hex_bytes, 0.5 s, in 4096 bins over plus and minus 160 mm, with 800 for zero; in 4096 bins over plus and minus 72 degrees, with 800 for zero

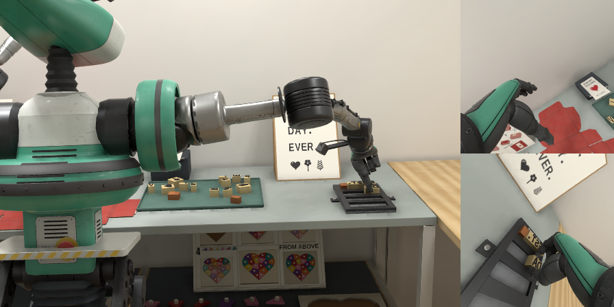R 364 518 1628, 34 94 -1, 3 0 100, 12, tips 15 28 124, 16 64 125, 6 45 62, -10 43 56, -22 42 50. L -406 150 1785, 0 100 0, -1 0 -100, 96, tips 15 12 123, 21 -106 124, 4 -106 125, -13 -107 122, -28 -104 102. Base. Camera 551, -1 25 97, 100 4 0

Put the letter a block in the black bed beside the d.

7F07F37DE8028097FFD137F17948117FE87E80F800800800800800800800800800800800800800800800000800800800800800800800800800800800800800800800800800800
